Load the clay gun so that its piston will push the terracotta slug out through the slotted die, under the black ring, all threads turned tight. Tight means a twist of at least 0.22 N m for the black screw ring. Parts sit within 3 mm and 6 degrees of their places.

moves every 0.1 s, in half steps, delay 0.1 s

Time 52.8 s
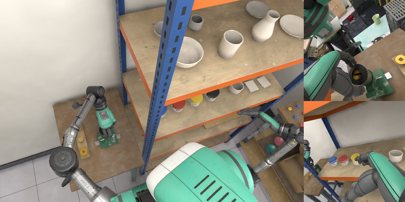C562 R624731344417555490481489598096t515488623i521606624m504606625r487607622l472604602e637778294 L463772353500600500459500591066t516493624i524412626m507413625r490458560l478459554e436716299

L499500497t499501500l500500503
Lr500499503l500500503
Lr500500502l500500502
Lr500500502
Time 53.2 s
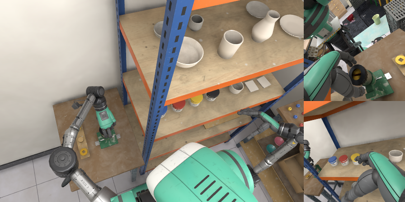C562 R624731344417555490481489598096t515488623i521606624m504606625r487607622l472604602e637778294 L463772353500600500459500591067t515494624i523413626m507412625r490459565l478460558e436716299

hold
Ll501500501
L501500498500496500500r500501501
L500498496500482500500
L498498495500460500500l500501501e482496477
L498500495500428500500
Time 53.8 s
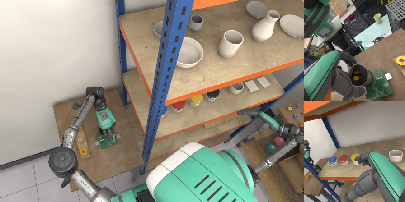C562 R624731344417555490481489598096t515488623i521606624m504606625r487607622l472604602e637778294 L463772353500600500451500587067t515494624i523413626m507412625r490460566l479460559e434716297

L501500498500404500500
L500500500500394500500e453502426
L500498500500392500500
L500496500501390498500
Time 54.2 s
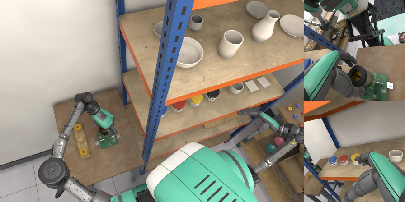C562 R624731344417555490481489597096t515488623i521606624m504606625r487607622l472604602e637778294 L463772353499600500408499539067t515494624i523413626m507412625r490460566l478461560e425716283

L500498500501390498500e462496401
L500500500503390499500
L502500501502392501500
L502500501501396498500
